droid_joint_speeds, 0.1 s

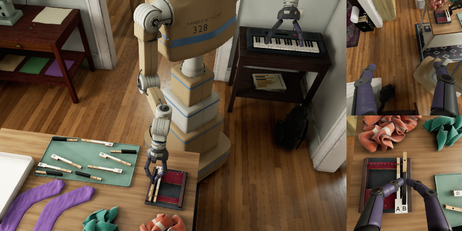R joints 5 8 14 89 29 -68 96, 385 -514 81, 32 -40 -86, -76 -65 2, 2, tips 0 -9 145, 0 10 146. L joints -12 135 22 143 -25 6 -144, 340 235 430, 42 -40 -82, -74 -67 -5, 126, tips 0 75 146, 0 -74 147. Torso joints 538. Base. Camera 891 -795 1149, -52 39 -76, 60 80 0

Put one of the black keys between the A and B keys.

[0.02, -0.02, 0.00, -0.12, -0.08, 0.10, -0.01, 1.00, 0.000, 0.000, 0.000, 0.000, 0.000, 0.000, 0.00, 0.00, 0.00, 0.00, 0.00, 0.00, 0.00, 0.00, 0.000, 0.000, 0.000, 0.000, 0.000, 0.000, 0.000, 0.000, 0.000, 0.00]
